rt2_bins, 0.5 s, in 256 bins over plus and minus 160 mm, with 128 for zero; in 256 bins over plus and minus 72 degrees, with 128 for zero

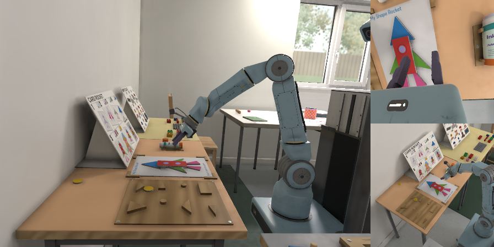R 541 -137 79, 63 2 -78, 1 -100 -2, 47. Base. Camera 570 870 349, -7 -98 -19, -100 6 6

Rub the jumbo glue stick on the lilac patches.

0 119 30 126 127 109 128 89 128 128 128
